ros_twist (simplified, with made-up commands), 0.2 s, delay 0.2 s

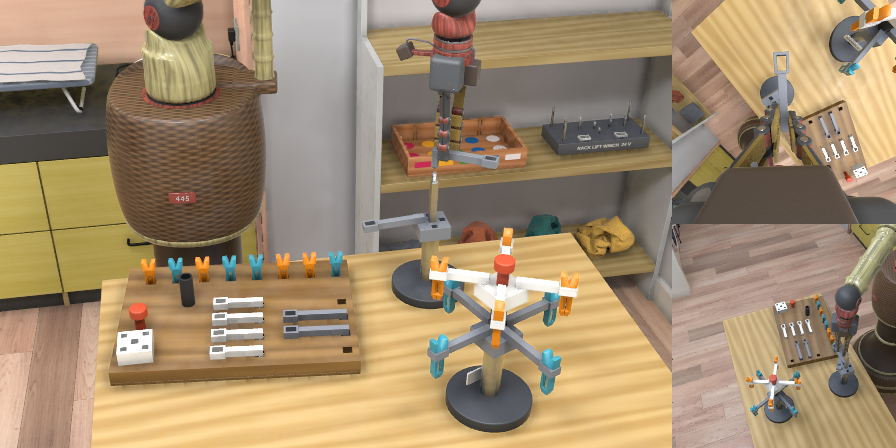R 589 519 324, 0 0 -100, 92 -40 1, 11. Camera 1973 252 1059, -84 5 -54, 6 100 0

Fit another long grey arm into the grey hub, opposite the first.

twist: {linear: {x: -0.045, y: 0.046, z: -0.050}, angular: {x: -0.01, y: 0.00, z: 0.72}}
gripper: {position: 0.006}
